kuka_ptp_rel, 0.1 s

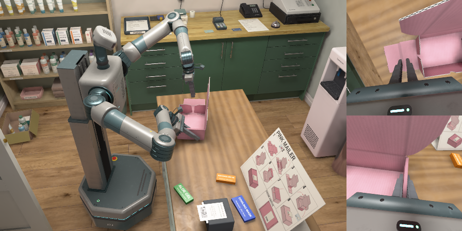R joints 86 33 -106 137 -155 95 -72, 590 -117 25, 78 1 -62, 0 -100 -1, 10. L joints 121 39 -117 123 97 -70 78, 539 182 111, 18 -1 -98, -1 -100 0, 14. Torso joints 633. Base. Camera 623 -1347 1192, -11 77 -63, 99 13 -1

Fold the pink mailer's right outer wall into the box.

R: PTP_REL {A1 0.55, A2 0.30, A3 0.73, A4 0.21, A5 1.76, A6 -0.50, A7 -0.31}
R: GRIP(8.8)
L: PTP_REL {A1 -0.12, A2 2.03, A3 -1.32, A4 -1.19, A5 0.70, A6 -0.45, A7 -3.51}
